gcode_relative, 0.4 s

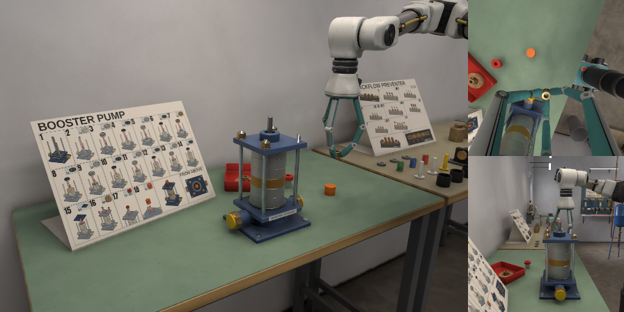R 431 24 166, 0 0 -100, -95 31 0, 13, tips 0 -13 198, 12 7 198, -10 7 198. Camera -149 811 458, 75 -58 -31, -61 -79 1

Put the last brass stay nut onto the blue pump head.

G91 G1 X1.7 Y46.0 Z44.6 A0.0 B0.0 C26.4 S0.0
M100 (index) -1.1 0.2 0.4
M100 (middle) -1.4 -0.5 1.0
